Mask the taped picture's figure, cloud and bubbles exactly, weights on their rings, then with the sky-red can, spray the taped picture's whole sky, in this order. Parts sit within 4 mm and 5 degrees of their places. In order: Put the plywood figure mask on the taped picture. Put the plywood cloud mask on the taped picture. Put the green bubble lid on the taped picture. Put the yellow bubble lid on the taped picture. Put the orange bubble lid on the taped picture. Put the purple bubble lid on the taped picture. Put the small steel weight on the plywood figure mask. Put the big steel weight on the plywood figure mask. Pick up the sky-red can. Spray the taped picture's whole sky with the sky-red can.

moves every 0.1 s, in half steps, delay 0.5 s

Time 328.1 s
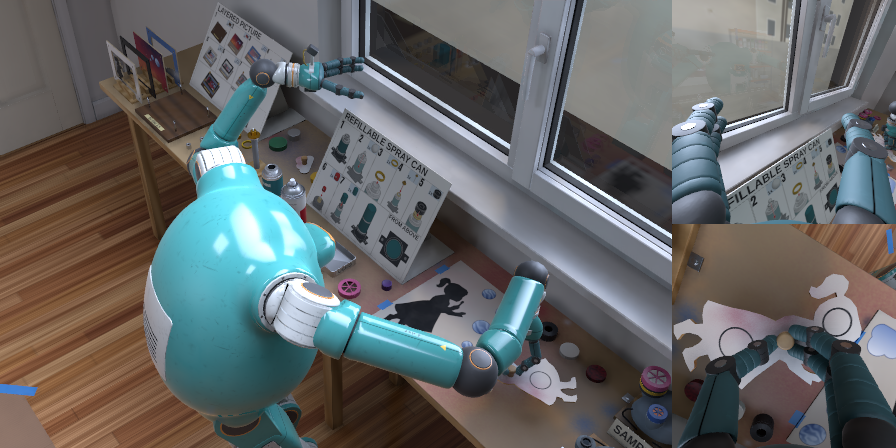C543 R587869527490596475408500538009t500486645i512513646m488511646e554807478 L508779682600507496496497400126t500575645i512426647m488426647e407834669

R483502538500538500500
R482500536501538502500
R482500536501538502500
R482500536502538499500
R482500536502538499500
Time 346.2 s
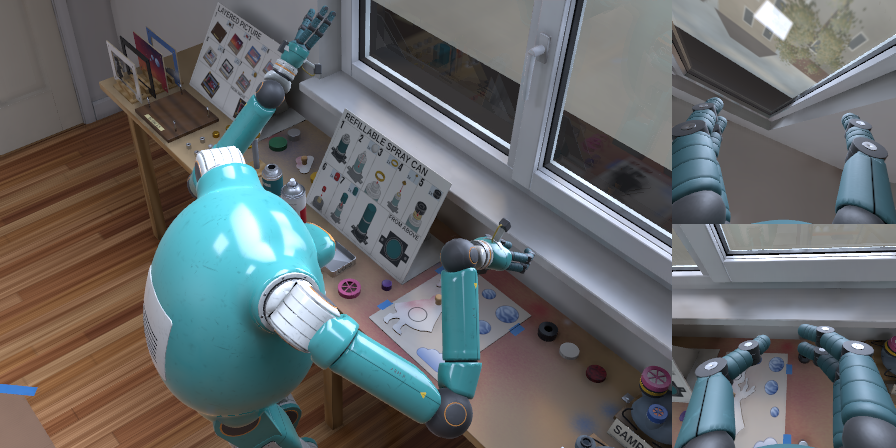C543 R589814561563552557567500426031t500476646i512523646m488523647e543827468 L484753716555439558475554580126t500575645i512426647m488426647e407844661

L512632514402500473500e492490506
L503624510410490476500e491488509
L495614507416484479500e490486512
L487606506422476483500e491484513
L482596504429470484500e491482513
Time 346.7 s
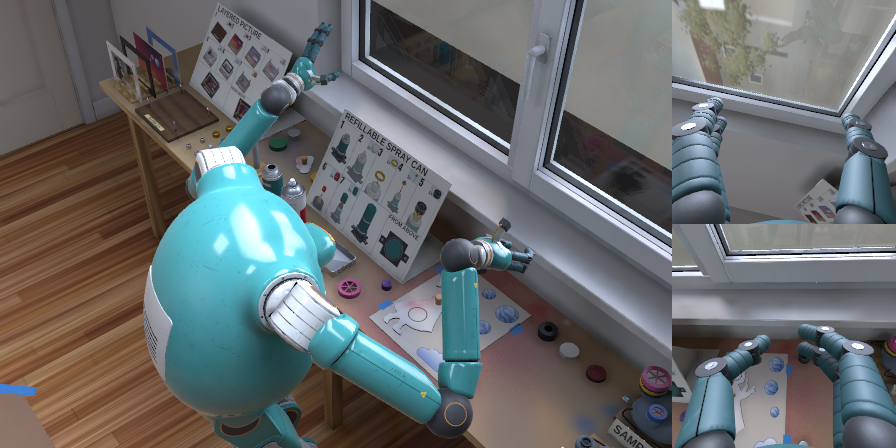C543 R589814561563552557567500426031t500476646i512523646m488523647e543827468 L491791729562495579518598492126t500575645i512426647m488426647e406845660

L475590503436466487500e490482512
L470582502441464489500e492484511
L466574499449460492500e492482511
L465568497453458494500e492484511
L465558497457460494500e495484512
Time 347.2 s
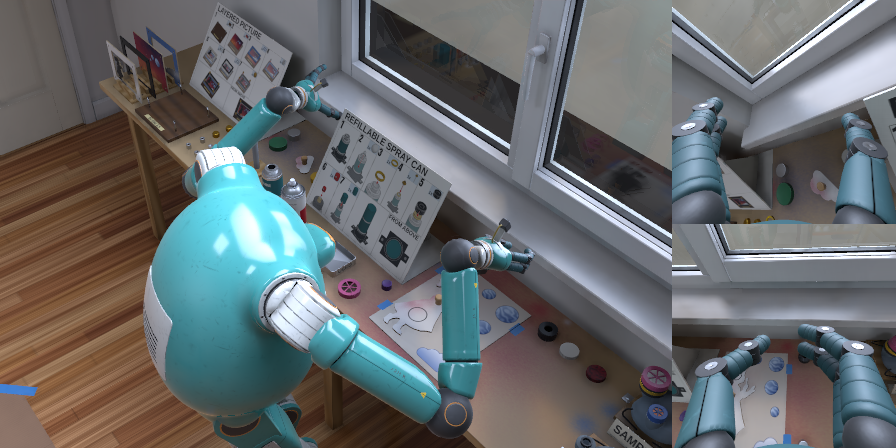C543 R589814561563552557567500426031t500476646i512523646m488523647e543827468 L490824731555544571543559431126t500575645i512426647m488426647e404842662

L464552495462460496500e494484510
L463546494468462498500e495486509
L463540494473464500500e495486509
L468536494476466501500e497488508
L471526495480468501500e499488507
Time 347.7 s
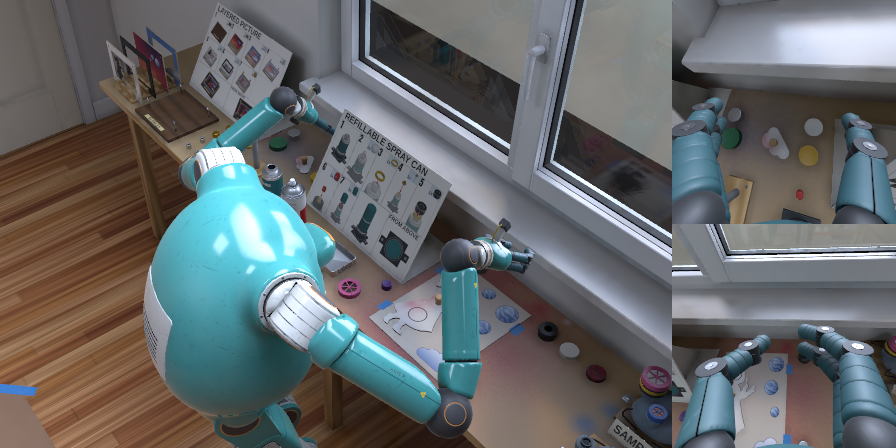C543 R589814561563552557567500426031t500476646i512523646m488523647e543827468 L481845731537572558572518433126t500575645i512426647m488426647e401838664

L475522495483472502500e499490507
L477522494486478503500e498492505
L482516495489482501500e499494503
L487508495492486502500e499494503
L490506498495490503500e499496503
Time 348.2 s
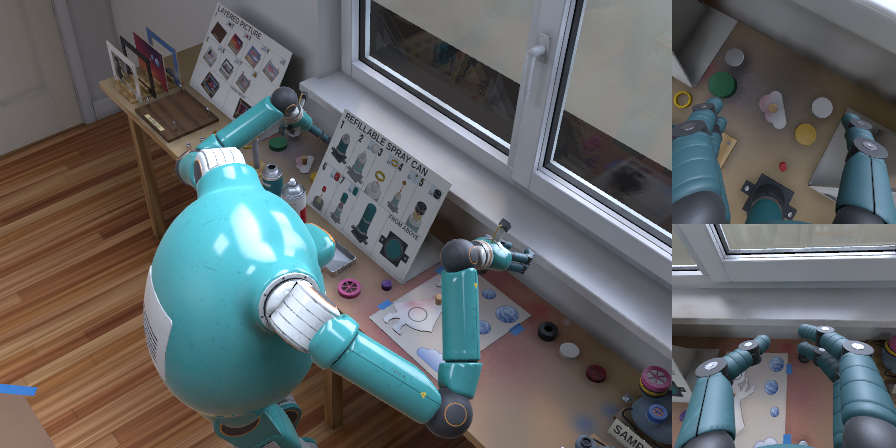C543 R589814561563552557567500426031t500476646i512523646m488523647e543827468 L471856729520586547591502458126t500575645i512426647m488426647e400835667

L496504500
hold
L500500500500500500500
hold
hold
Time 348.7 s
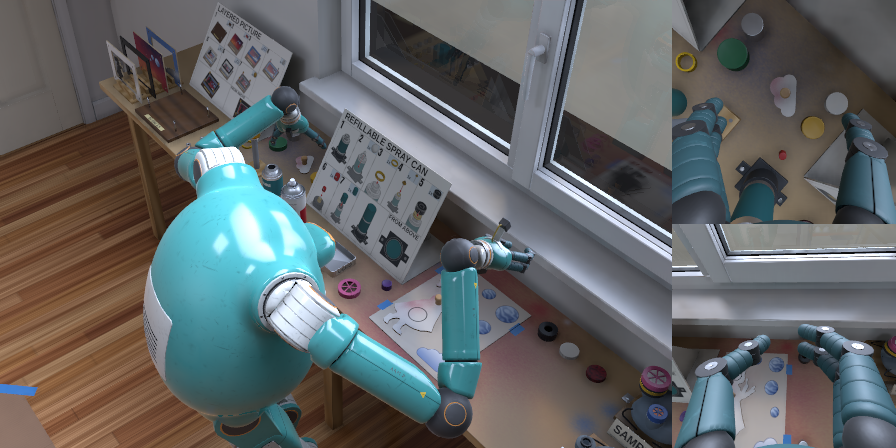C543 R589814561563552557567500426031t500476646i512523646m488523647e543826468 L466861727510591540597500475126t500575645i512426647m488426647e399832668

L500514500t500494500i500506500m500506500
L500530500t500488500i500512500m500512500
L500542500t500489500i500511500m500511500
L500546500t500491500i500511500m500511500
L500534500t500493500i500511500m500511500
L499520498t500494500i500511500m500511500
L500510500t500494500i500511500m500511500
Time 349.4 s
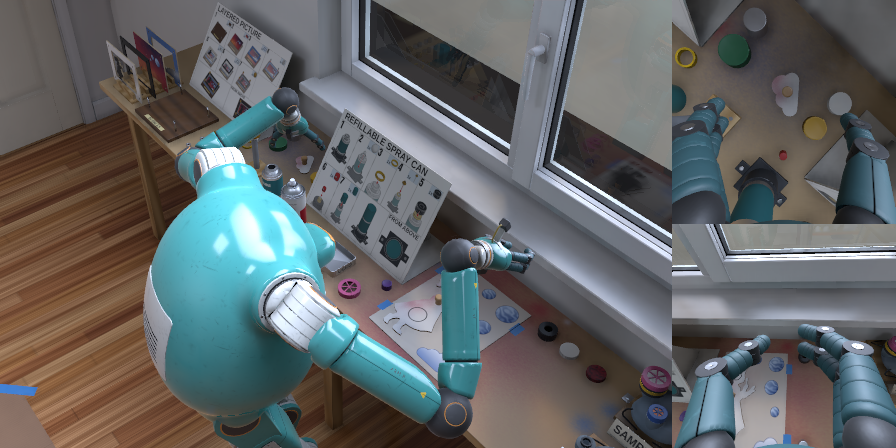C543 R589814561563552557567500426031t500476646i512523646m488523647e543827468 L465863727509591540597500476124t500571646i512430647m488430647e399833668

L500504500t500494500i500511500m500511500
Lt500493500i500511500m500511500
Lt500492500i500511500m500511500
Lt500491500i500512500m500512500
Lt500491500i500512500m500512500
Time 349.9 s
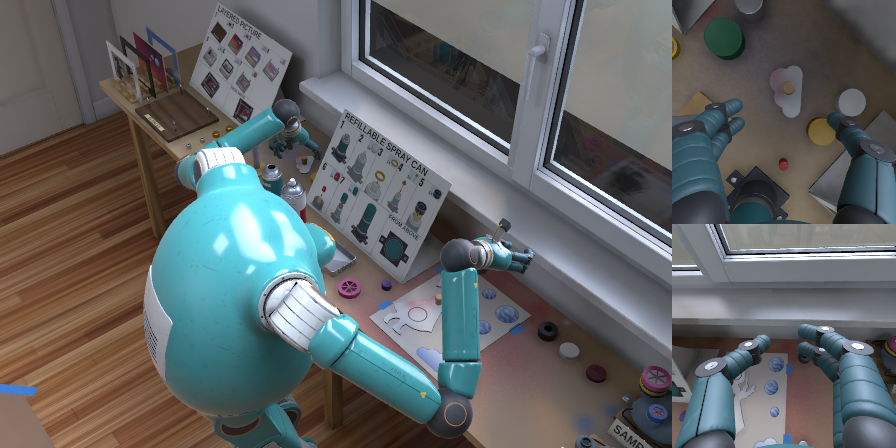C543 R589814561563552557567500426031t500476646i512523646m488523647e543827468 L465872727509591540597500476092t500557646i512448647m488448647e399836665

Lt500491500i500512500m500512500
Lt500491500i500506500m500506500
Lt500489500i500506500m500506500
Lt500488500i500504500m500504500
Lt500494499i500502499m500502499
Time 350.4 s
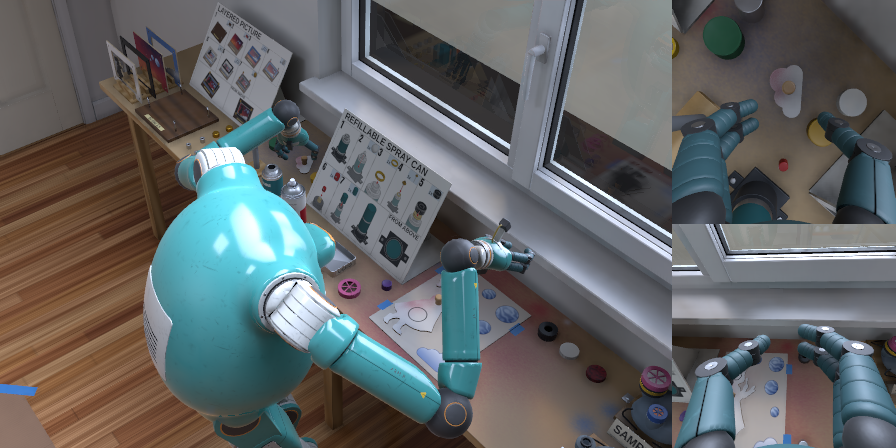C543 R589814561563552557567500426031t500476646i512523646m488523647e543827468 L465872727509591540597500476063t500546646i512465647m488465647e399837664

Lt500491497i500509498m500509498
Lt500495500i500501500m500501500
L502502504t500491498i500505499m500506499
L506508513t500499501i500497501m500497501
L512516523
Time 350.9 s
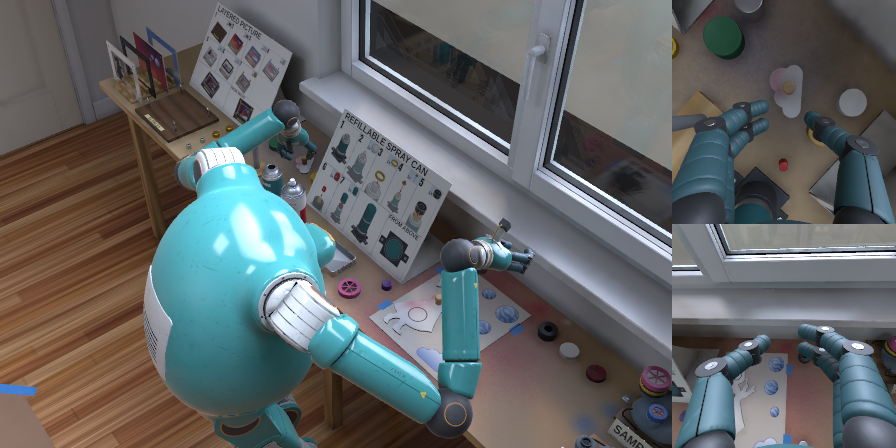C543 R589814561563552557567500426031t500476646i512523646m488523647e543827468 L465872727509591540597500476037t500530646i512476647m488476647e399837664

L516522532
L516526532
L512526525
L508526516
L505524511
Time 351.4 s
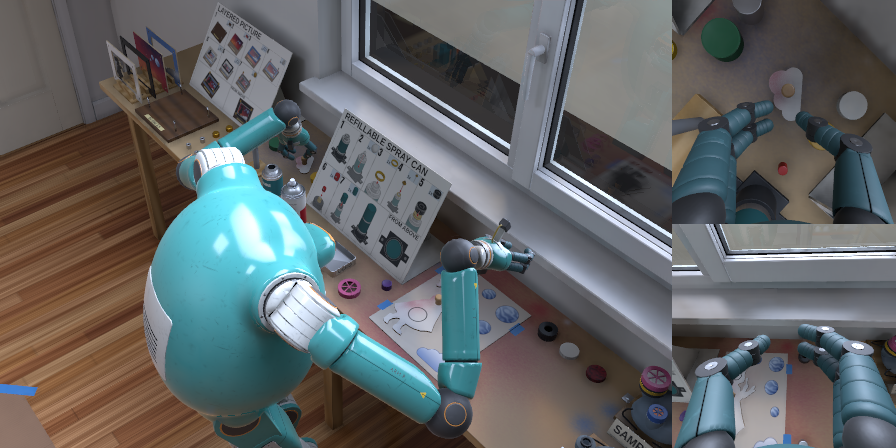C543 R589814561563552557567500426031t500476646i512523646m488523647e543827468 L466873729509591540597500476026t500522645i512479646m488480646e400837665

L503520505t500498499i500502499m500502499
L502516504499500498500t500493498i500506498m500506498
L501510502t500497499i500503499m500503499
L500504500t500493498i500505499m500505499
Lt500503501i500498501m500498501
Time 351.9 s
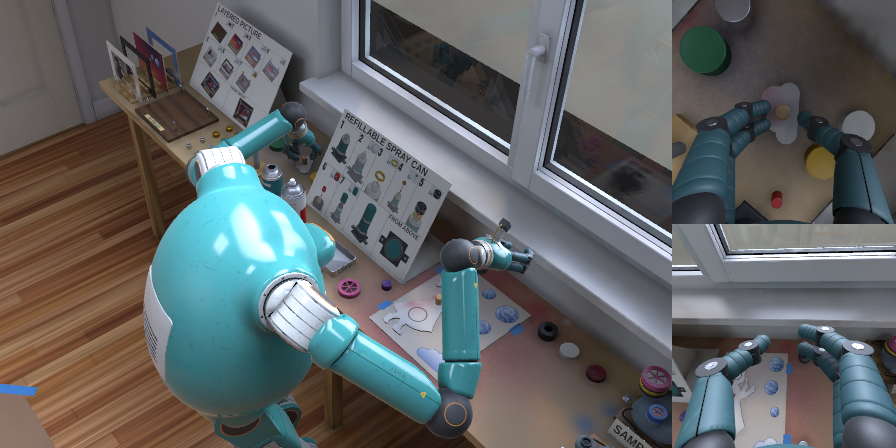C543 R589814561563552557567500426031t500476646i512523646m488523647e543827468 L469880736509591540597500476029t500524645i512477647m488477647e406838667

hold
Lt500504502
Lt500497501i500504501m500504501
Li500504500m500504500
Lt500495500i500505500m500505500
Lt500495500i500505500m500505500
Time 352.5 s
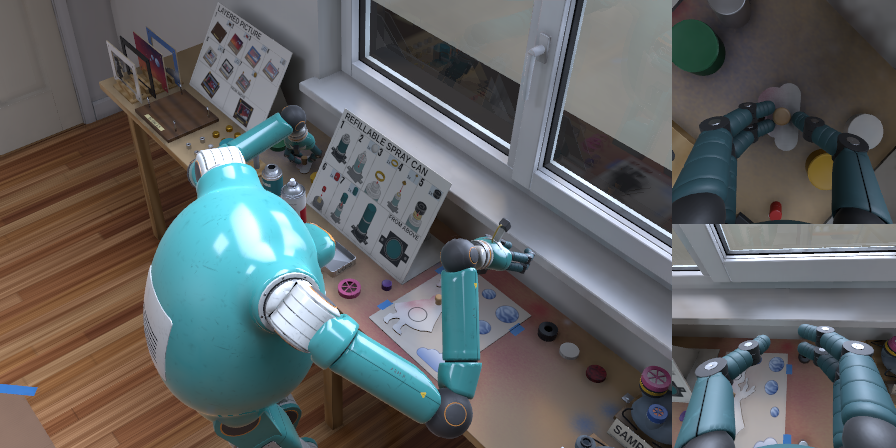C543 R589814561563552557567500426031t500476646i512523646m488523647e543827468 L470883736510591539597500476018t500518644i512482645m488482645e407839666

Lt500495500i500505500m500505500
Lt500497500i500502500m500505500
Lt500496499i500503499m500502499
Lt500491496i500508497m500506497
Lt500487494i500511496m500509496
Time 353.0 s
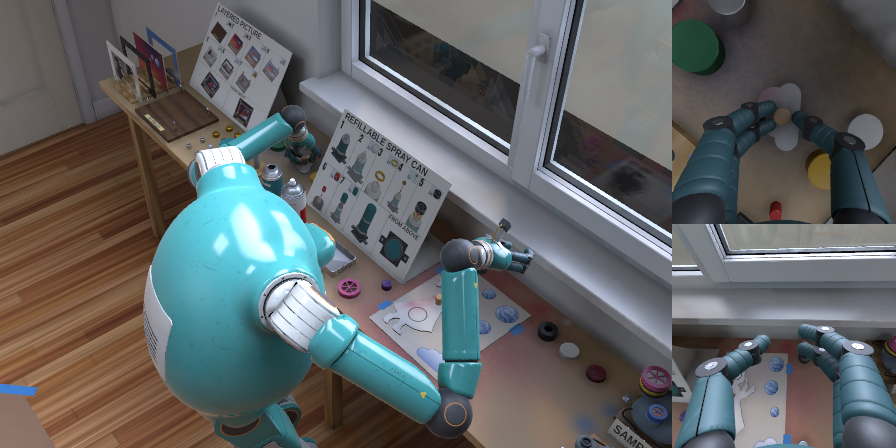C543 R589814561563552557567500426031t500476646i512523646m488523647e543827468 L470883736510591539597500476016t500517646i512484647m488484647e407839666

Lt500490495i500509496m500506497
Lt500490496i500510497m500507498
hold
Li500509497
hold
hold
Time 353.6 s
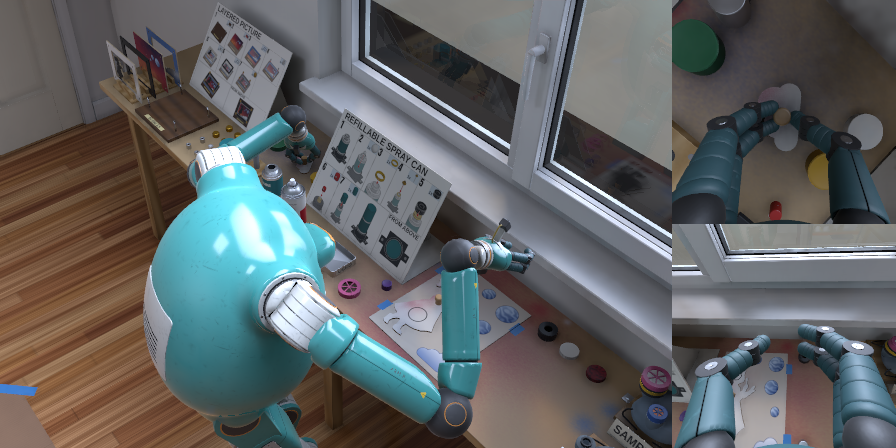C543 R589814561563552557567500426031t500476646i512523646m488523647e543827468 L470883736510591539597499476010t500514645i512486647m488488646e407839666

L499486498e495490507
L498470496
L496452488502504499500
L492440479502508499500
L487430464501516497500
L481422449502524495500
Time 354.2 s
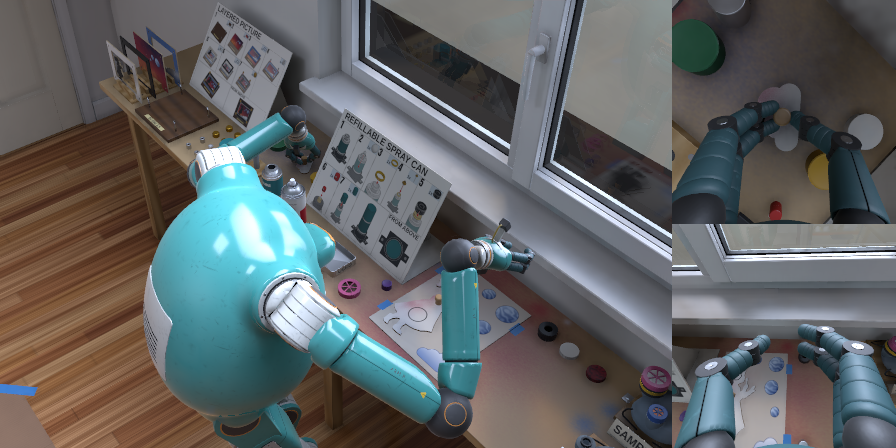C543 R589814561563552557567500426031t500476646i512523646m488523647e543827468 L470883736510591539597499476009t500514645i512487647m488488646e407839666

L479416439504528494500t500489495i500510496m500507497
L480416436504528494500t500487495i500511496m500508497e446476486
L486418436501530493500t500486494i500512495m500509496e452476488
L491420433499534494500t500485493
L498428432499534494500i500513494m500510496
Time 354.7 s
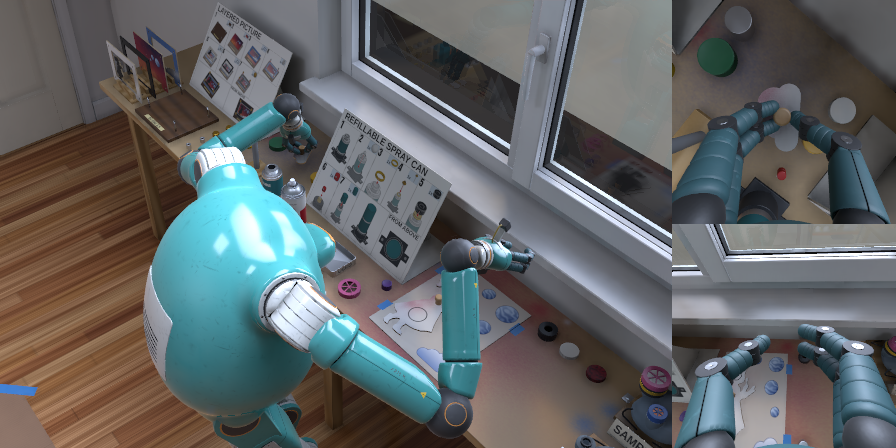C543 R589814561563552557567500426031t500476646i512523646m488523647e543827468 L468867730515591539595498468009t500514645i512487647m488488646e401835667

L506432430499534494500i500513495
L514440428497536495500
L523448429496536496500e487464513
L536456424495536498500e492452524
L548466421495538498500
